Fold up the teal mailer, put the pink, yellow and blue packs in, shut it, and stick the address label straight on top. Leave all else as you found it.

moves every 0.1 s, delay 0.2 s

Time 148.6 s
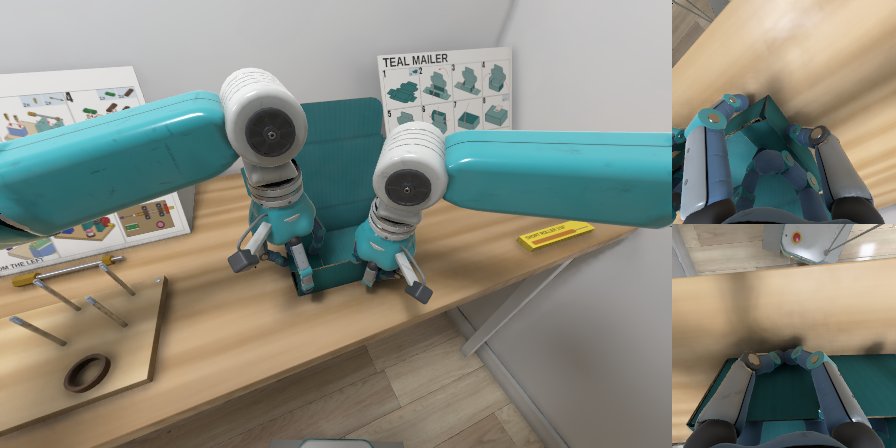C543 R520585310496599511413491548001t500493623i508500623m500507623r493500622e588519277 L485574310499600505413502451034t500512624i556500623m500464627r517500579e422526273 E501543

Lt500499496
hold
hold
hold
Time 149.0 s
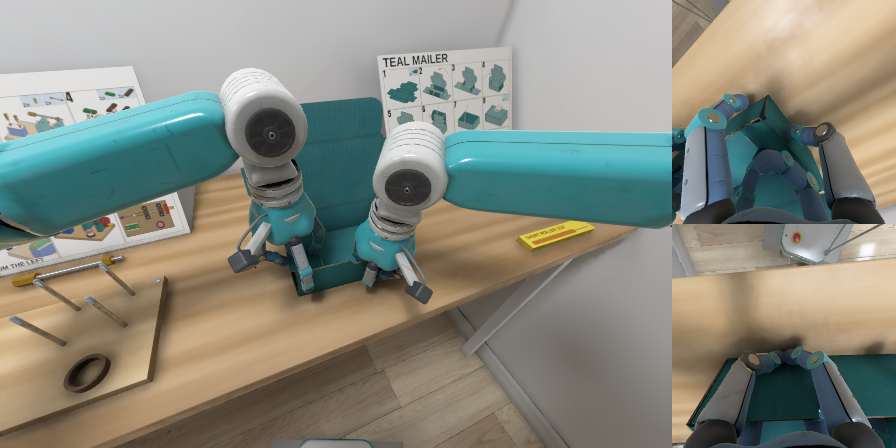C543 R520585310496599511413491548001t500493623i508500623m500507623r493500622e588519277 L485574310499600505413502451034t500512620i556500623m500464627r517500579e422526273 E501543

Lt500499503m500504498
Lt500493502m500513498
Lt500492501
Lt500493501m500514498
Lt500499501m500509498
Lt500504501m500508498
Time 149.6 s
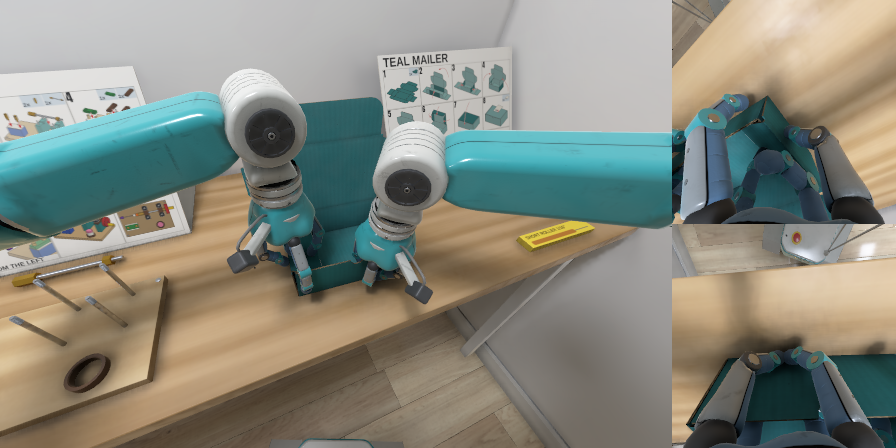C543 R520585310496599511413491548001t500493623i508500623m500507623r493500622e588519277 L484574310499600505413501451022t500507623i556500623m500471626r517500579e422526273 E501543

Lt500507499m500508498
hold
Lt500502499m500508498
Lm500509497
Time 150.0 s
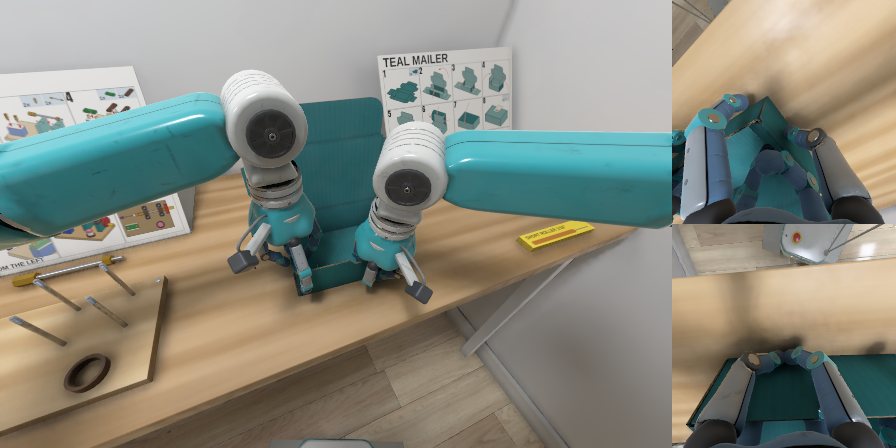C543 R520585310496599511413491548001t500493623i508500623m500507623r493500622e588519277 L485574310499600505413501451022t500510624i556500623m500475625r517500579e422526273 E501543

Lm500510497
Lm500510497
Lm500507497
Lm500506501
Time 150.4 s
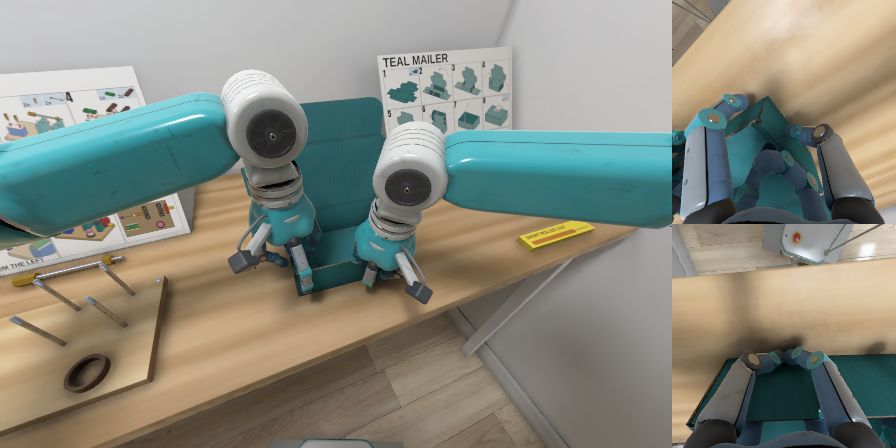C543 R520585310496599511413491548001t500493623i508500623m500507623r493500622e588519277 L485574310499600505413501451020t500512623i556500623m500478625r517500579e422526273 E501543

Lm500513495
hold
hold
hold
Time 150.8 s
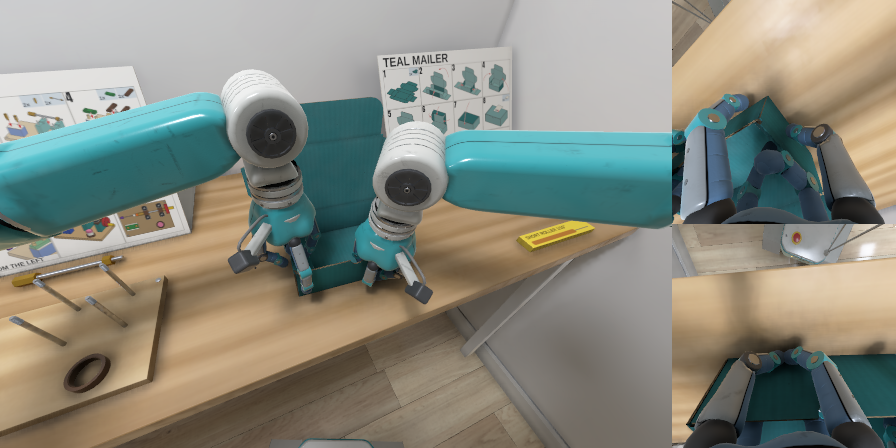C543 R520585310496599511413491548001t500493623i508500623m500507623r493500622e588519277 L485574310499600505413501451017t500512623i556500623m500482625r517500579e422526273 E501543

hold
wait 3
Lm500506500
Lm500511496
Lm500511495
